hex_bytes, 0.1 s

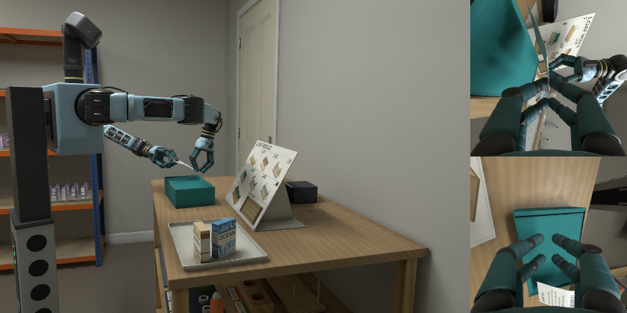R -149 263 1444, -24 97 -8, -91 -25 -33, 10, tips 19 -14 131, 19 12 130, -19 12 130, -19 -13 130. L -277 246 1541, 82 20 -54, 24 -97 1, 0, tips 19 6 130, 19 -5 129, -19 -5 130, -19 6 130. Base. Camera 414, 0 14 99, 100 -1 0

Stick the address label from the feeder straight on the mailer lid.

7D37F480280780B7F3E128008008008008008008008008008008008007C07ED87E8207EC7EFFFF800800800800800800800800800800800800800800800
